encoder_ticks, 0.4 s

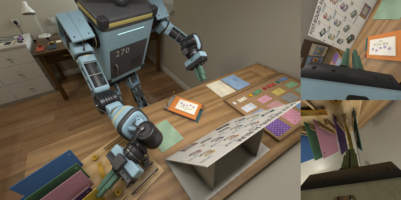R joints 66 7 -5 62 -61 -95 73, 613 -489 136, 3 -94 -35, 100 3 0, 1. L joints 62 40 -45 128 -151 72 -29, 531 126 184, 76 -36 -54, -62 -13 -78, 10. Torso joints 456. Base. Camera 803 -449 600, -55 47 -69, 67 74 -3
2800,2133,1993,2755,1351,968,2884,1,2751,2500,1542,3504,333,2866,1718,10,456,0,0,2048

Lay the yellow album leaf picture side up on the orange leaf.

2660,2118,1848,3032,1302,926,2677,0,2752,2500,1542,3504,334,2868,1719,10,456,0,0,2048
